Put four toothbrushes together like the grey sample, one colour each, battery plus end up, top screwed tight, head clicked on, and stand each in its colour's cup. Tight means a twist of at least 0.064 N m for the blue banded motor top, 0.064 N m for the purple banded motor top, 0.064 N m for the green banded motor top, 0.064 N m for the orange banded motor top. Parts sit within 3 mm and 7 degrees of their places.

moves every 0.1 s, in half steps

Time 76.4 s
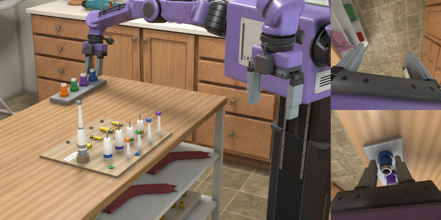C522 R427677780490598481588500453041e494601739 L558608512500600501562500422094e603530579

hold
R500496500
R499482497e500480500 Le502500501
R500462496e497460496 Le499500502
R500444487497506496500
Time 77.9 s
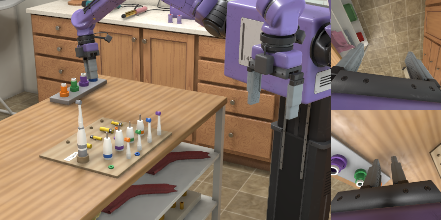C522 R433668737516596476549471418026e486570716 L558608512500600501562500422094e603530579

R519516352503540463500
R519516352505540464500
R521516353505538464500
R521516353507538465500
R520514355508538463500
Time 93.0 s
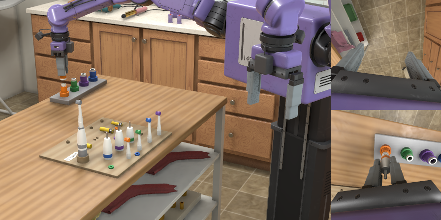C522 R405661734501600500512500599022e483580716 L558608512500600501562500422094e603530579

hold
hold
R499510497
R500520496
R501528498
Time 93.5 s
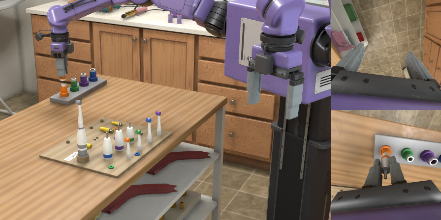C522 R405662734500600500512500599022e482581716 L558608512500600501562500422094e603530579

R501528498
R502524501
R502518501499500502500
R502512501
hold
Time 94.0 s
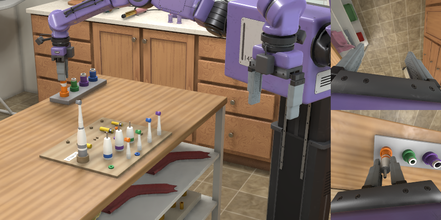C522 R405666734500600500512500599022e482583716 L559608512500600501562500422094e603530579

L497500501
hold
hold
R500506500500528500500 L487506516503494504460
R500506500500560500500 L473514533508486506460
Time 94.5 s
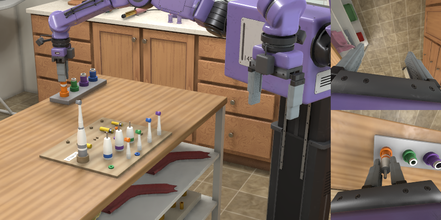C522 R405667734500600500515500599022e482583716 L558608512500600501563501422094e603530579

R500506500500598500500 L454526562514476512460
R500506500498624499500 L439536581520466517478
R500506500499638497500 L427544600526460520500
R500506500499644497500 L421548607528456519500
R498504499499646497500 L418548613531456519500
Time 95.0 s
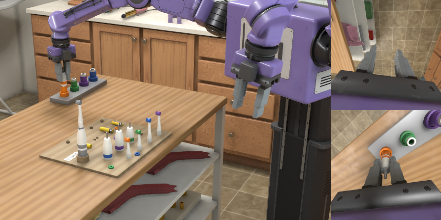C522 R405667734500600500585501553022e481583713 L546616529487598513578519441042e602530582

R497504496500646500500 L417548615534454518500e491502509
R497504496500646500500 L417548615536454517500e487504502
R500506500500646500500 L417548615539456516500e484506496
R499504502498646499500 L417548615540458514500
R500506500498646499500 L417548615540458514500
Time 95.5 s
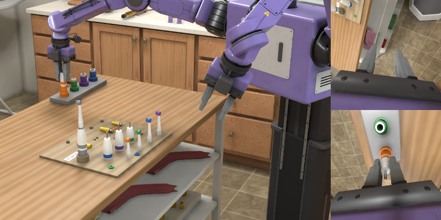C522 R405667734499600500587501452022e480583709 L529626553469590530589539476042e599531583

R500506500498646499500 L417548615544458512500
R500504500498646499500 L418546613545460510500e472520463
R500504500498646499500 L418546613547462509500e464526456
R500504500498646499500 L418546613548464507500
R498506499498646499500 L420546614549466506500
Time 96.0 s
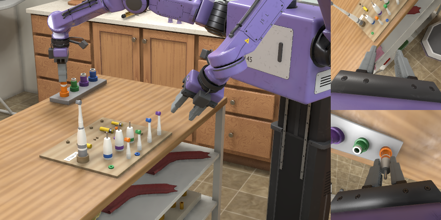C522 R405667734500600500500500400022e479584705 L511636578452575546587546516042e592536576

R498506499498646499500e492512480 L421544612550466504500e450554433
R498506499498646499500 L421544612550468504500e443568432
R499506497498646499500 L419544611551470502500e438580433
R497506496500646500500 L419544611554472501500e433596438
R498506499500646500500 L420542609555474499500e429606451
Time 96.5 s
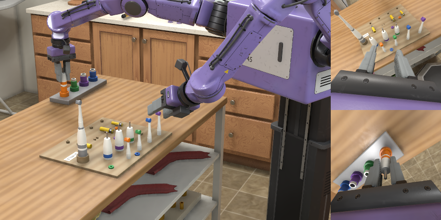C522 R405668734500600500412500452022e478586702 L494646602440555558579534551042e580550562

R498506499499646502500 L420544609555476499500e426616465
R498506499497646501500 L421544607555478499500e426624481
R498506499499646502500 L424544602553482498500e432626496
R498506499499646502500 L431542592548484498500e442620508
R498506499500646500500 L445536570537488499500
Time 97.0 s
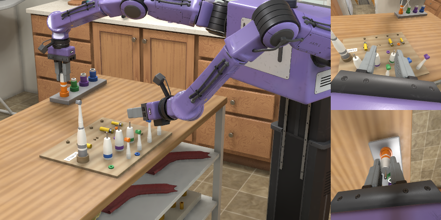C522 R405668734500600500416500554022e477587699 L478655624431532565571509570042e565575559

R497506501500644500500 L460528549527492501500
R497506501500628500500 L477518526515496501500
R499506502499606502500 L487510511
R499504502500568500500
R499502502
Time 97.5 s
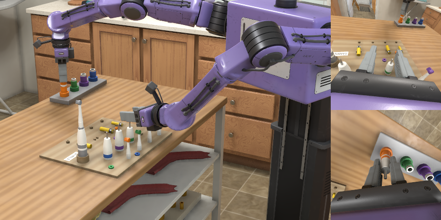C522 R405668734500600500482500598022e477587699 L473659630429524566568500573042e561585561

R499488502
R500472500502502501500
R501458498502490501500
R504452493502474501500
R512458481500448500500
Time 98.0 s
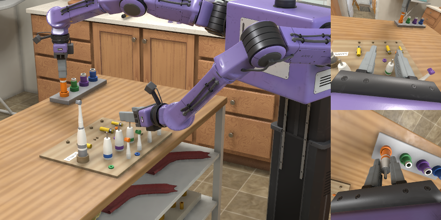C522 R405662734500600500485500599022e477583698 L473659630429524566568500573042e561585561

R519470467500422500500e510452464
R530480452500396500500e514442453
R535484442500378500500e519440447
R541486436500368500500
R544488433501364498500
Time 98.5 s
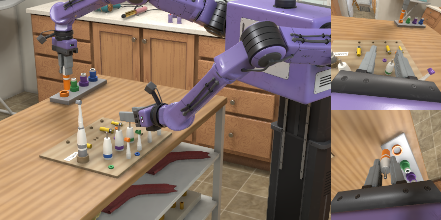C522 R411658724499600500422499563022e481571689 L473659630429524566568500573042e561586561

R545490431501364498500
R545492431501364498500
R544492430500364500500
R544492430500364500500
R544490430501364498500e534450486
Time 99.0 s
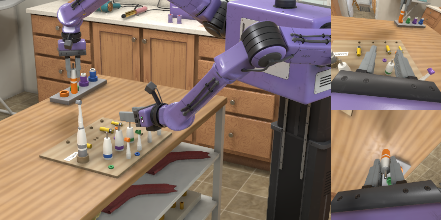C522 R420656710499600500405499468022e488558683 L473659630429524566568500573042e561586561

R544490430501364498500e534454491
R544492430501364498500e535456498
R544492430501364498500e535458507
R545492431500364500500e534462513
R544490433500364500500
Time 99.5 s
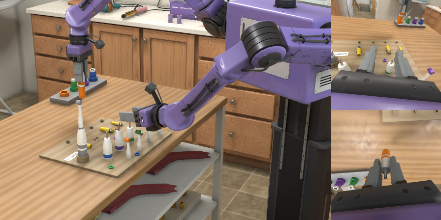C522 R429655697500600500467500406022e496548682 L473659630429524566568500573042e561585561

R544492430500364500500
R544492430501364498500
R544492430501364498500
R543492432501364498500
R543492432500364500500
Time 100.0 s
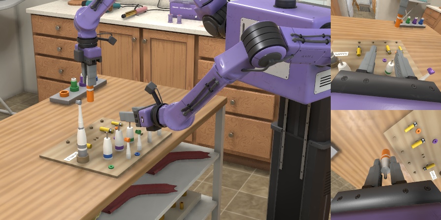C522 R439653680500600500570500428022e502542688 L473659630429524566568500573042e561585561

R543492432500364500500
R544490430500364500500
R544490430500366500500
R544492430500366500500
R543492432500366500500
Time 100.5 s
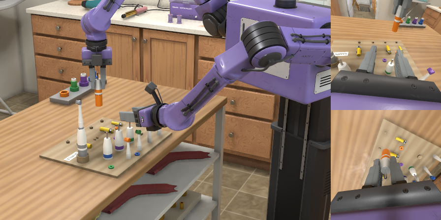C522 R448651666500600500598500521022e504541695 L473659630429524566568500573042e561585561

R543492432500364500500
R543492432501364498500
R544492430500366500500
R544492430498366499500
R545492431498366499500
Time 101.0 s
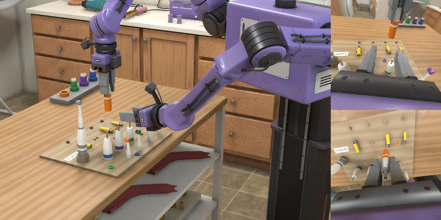C522 R457650651500600500535500594022e501544702 L473659630429524566568500573042e561585561

R543492432500366500500
R540492437500372500500
R537494443500384500500
R529494454498408499500
R522496466498434499500
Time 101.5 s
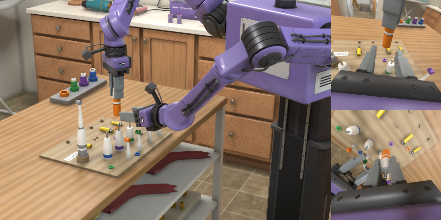C522 R465648639500600501453499588022e496550703 L473659630429524566568500573042e561585561

R512498481498462499500
hold
hold
hold
L492500507
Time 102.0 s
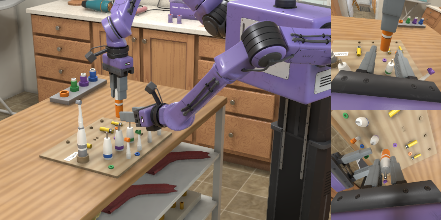C522 R467648636500600500434500575022e494552704 L473659630429524566568500573042e561585561

L481500515
L470498527
L464498531
L466498530
L472498524
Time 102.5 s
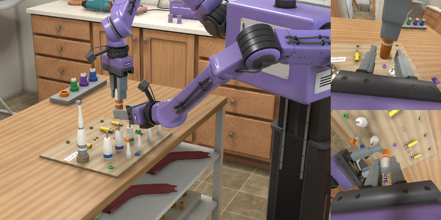C522 R467648636500600500434500575022e494551704 L467659635429524566568500573042e558588565

L484500514
L493500505500500500473
hold
hold
hold
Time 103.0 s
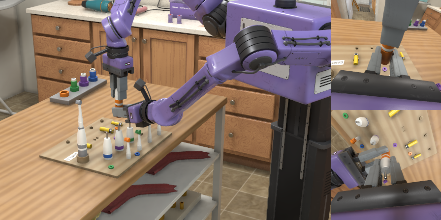C522 R467648636500600500434500575022e494552704 L465659637429524566568500573023e557589567

R501498498500504500500
R501498498500528500500
R501498498500558500500 L502498501500500500490
R501500498500594500500
R501498498502620501500
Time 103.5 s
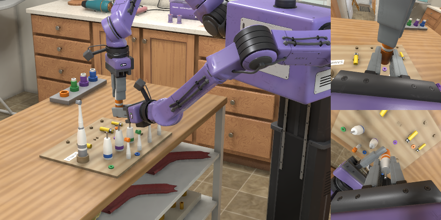C522 R467648636500600500457501590022e496548701 L465659637429524566568500573023e557589567

R501500498502636501500
R501500498500640500500
R501500498500642500500
R500500500500642500500
R500500500500642500500
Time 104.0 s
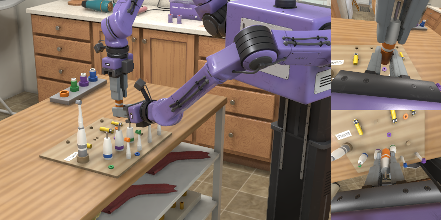C522 R467648636501600499564500577022e506540688 L465659637429524566568499573023e557589567

R501500498502642501500 L500500500
R501500498502642501500
R501500498502642501500
R501500498500640500500
R500500500500640500500
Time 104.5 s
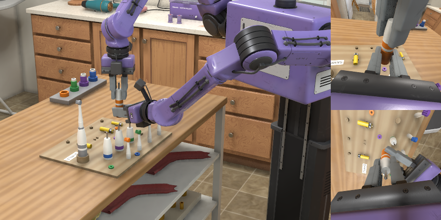C522 R467648635499600500600501493022e516536673 L465659637429524566568500573023e557589567

R500500500499640497500
R500500500499642497500
R501500498501642498500
R501500498500642500500
R501500498500642500500
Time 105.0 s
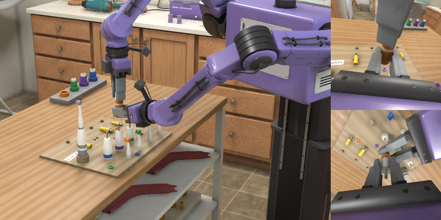C522 R467648635500600500534500406022e524537660 L465659637429524566568500573023e557589567

R500500500500640500500e526510459
R500500500500640500500e514508478
R500500500500642500500e504502493
R500500500500642500500e500500500
R500500500500642500500e497500501
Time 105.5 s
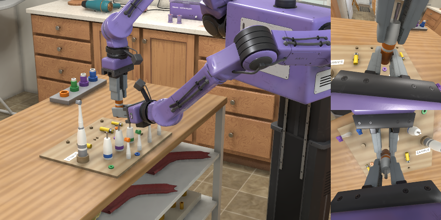C522 R467648636500600500435500424022e527538655 L465659637429524566568499573023e557589567

R500500500498642499500e498500499
R500500500498642499500e496500503
R500500500498642499500e499500502
R502500501500638500500e499500502
R502500501500622500500e501502498
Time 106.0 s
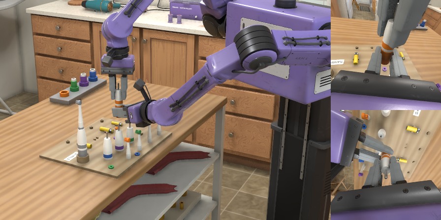C522 R467648636500600500401500517022e527538655 L465659637429524566568499573023e557589567

R501500498500600500500
R501500498498564499500
hold
hold
hold
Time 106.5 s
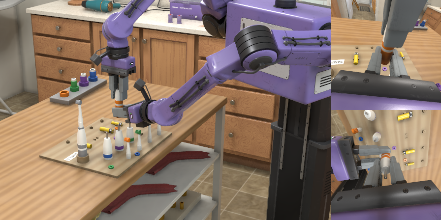C522 R467648636500600500415500552022e529539654 L465659637429524566568499573023e557589567

hold
R500500500500498500524
hold
hold
R500500500
R500500500501488498500
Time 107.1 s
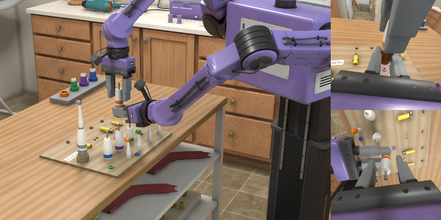C522 R467648636499600500414500552046e528539654 L465659637429524566568500573023e557589567

R500500500501468498500
R501500498500440500500
R501500498500416500500
R502498501500400500500
R499498502500392500500
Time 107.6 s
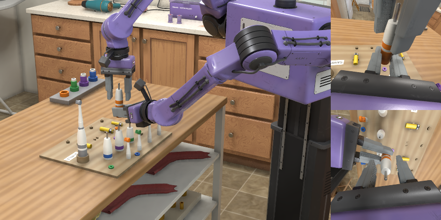C522 R467649635500600500402500518046e525537658 L465659637429524566568500573023e557589567

R500498500500398500500
R500500500500412500500
R501500498500436500500
R500500500500464500500
R500500500500486500467
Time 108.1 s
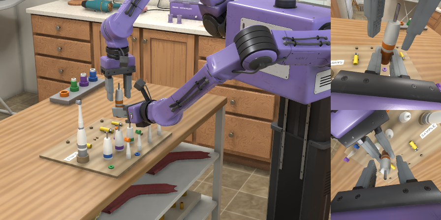C522 R467648635500600500411500454046e521536665 L465659637429524566568500573023e557589567

hold
hold
hold
R501500498500514500500
R501500498500538500500
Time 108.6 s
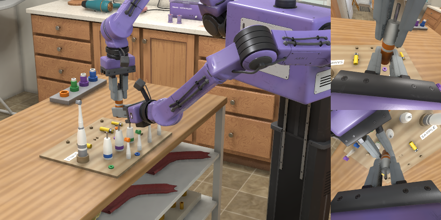C522 R467648636500600500412500453022e521536665 L465659637429524566568500573023e557589567

R501500498500570500500
R501500498500598500500
R500500500500610500500
R500500500500606500500
R500500500499594502500
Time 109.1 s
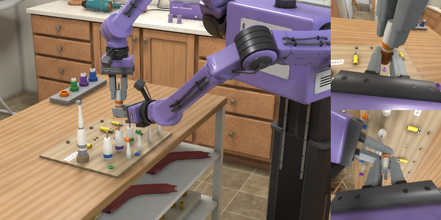C522 R467648636501600500400501508022e526538657 L465659637429524566568499573023e557589567

R500500500499578502500
R500500500500556500500
R500500500500532500500
hold
hold
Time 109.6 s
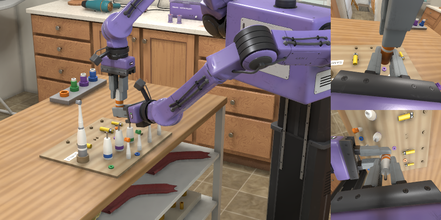C522 R467648635500600500414500551022e529539653 L465659637430524567569500573023e557589567

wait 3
R502500501
hold
hold
L499498497500498500519
hold
hold
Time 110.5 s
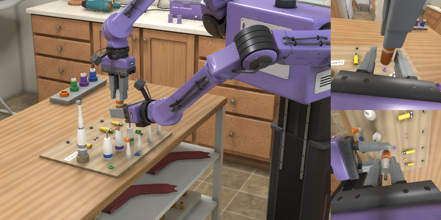C522 R467648636500600500414500551022e529539653 L465659637429524566568500573042e557589567

hold
L506500497
L515500490
R502492501 L525500479
R502478501500498500500 L532500469
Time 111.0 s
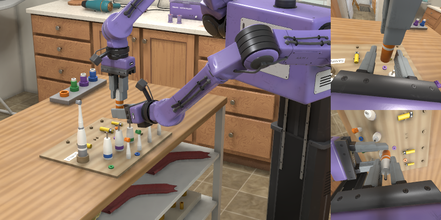C522 R467648636500600500414500551022e529539653 L467659635429524566568500573042e558588565

R494470511500488500500 L536500467
R482472529500472500500 L533500472
R466484557500454500500 L524500481
R446498585500438500500e443488565
R433510605500428500500e427492579
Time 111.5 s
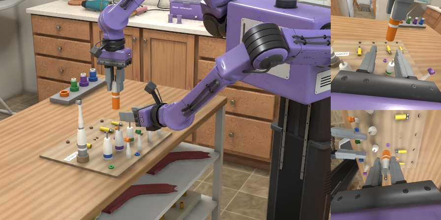C522 R462644643500600500405500530022e525536660 L473659630429524566568500573042e561586560

R428518616502422501500e422500588
R428520620502418501500e423508591
R425520621502418501500
R427520622502416501500
R424522623501418503500
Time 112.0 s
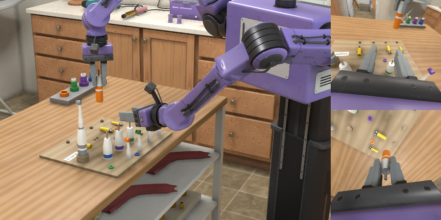C522 R448647666501600500402501478022e509538680 L473659630429524566568500573042e561586560

R424522623501416503500
R424522623502418501500
R425520621502418501500
R427520622502418501500e458560605
R425520621501416503500
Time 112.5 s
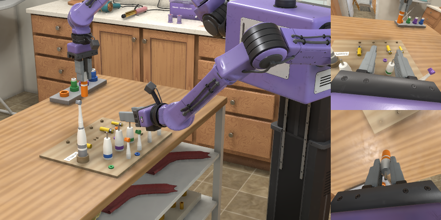C522 R432652691501600500433500426022e497547701 L473659630429524566568500573042e561586560

R425520621501416503500
R425520621502416501500
R423520620502418501500
R427520617502420501500
R430518612501424503500
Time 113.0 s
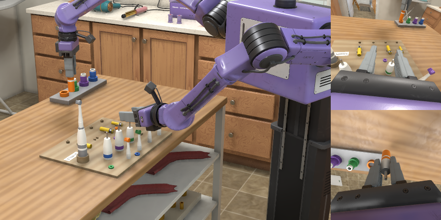C522 R415657719501600500495500400022e490566719 L473659630429524566568500573042e561586560

R441514595501436503500
R454510575501452503500
R470504548502468501500
R485500524
hold
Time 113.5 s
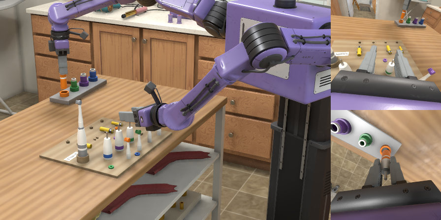C522 R406660734501600500529500404022e485581722 L473659630429524566568500573042e561586560

hold
hold
R499498497 L501500498
hold
hold
